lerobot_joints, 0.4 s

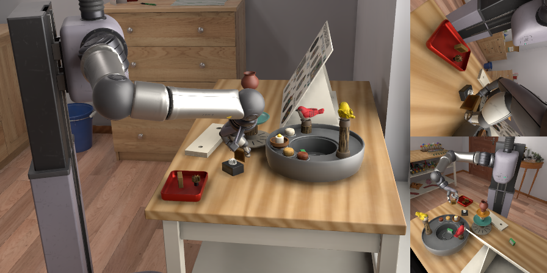R joints 110 91 57 106 -49 -73 -130, 379 -279 96, 38 24 -89, -56 83 -2, 19, tips 12 17 104, 12 60 105, 5 38 52, -9 36 47. Torso joints 758. Base. Camera 112 -1516 672, 13 91 -39, 99 -16 -5
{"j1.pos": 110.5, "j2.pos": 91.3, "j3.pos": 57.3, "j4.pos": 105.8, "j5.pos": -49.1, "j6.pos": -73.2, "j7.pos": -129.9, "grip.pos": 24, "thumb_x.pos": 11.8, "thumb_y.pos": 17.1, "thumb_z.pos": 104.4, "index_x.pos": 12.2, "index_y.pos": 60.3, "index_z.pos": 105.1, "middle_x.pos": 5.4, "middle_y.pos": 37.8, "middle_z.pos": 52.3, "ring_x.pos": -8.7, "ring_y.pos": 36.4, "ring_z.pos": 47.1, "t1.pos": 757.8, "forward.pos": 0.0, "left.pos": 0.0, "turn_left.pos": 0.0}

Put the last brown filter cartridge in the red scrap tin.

{"j1.pos": 103.8, "j2.pos": 107.7, "j3.pos": 61.4, "j4.pos": 119.2, "j5.pos": -58.3, "j6.pos": -86.1, "j7.pos": -142.6, "grip.pos": 5, "thumb_x.pos": 12.4, "thumb_y.pos": 31.1, "thumb_z.pos": 101.5, "index_x.pos": 14.8, "index_y.pos": 45.5, "index_z.pos": 101.7, "middle_x.pos": 5.4, "middle_y.pos": 37.9, "middle_z.pos": 52.3, "ring_x.pos": -8.7, "ring_y.pos": 36.4, "ring_z.pos": 47.1, "t1.pos": 758.1, "forward.pos": -0.2, "left.pos": 0.0, "turn_left.pos": 0.0}
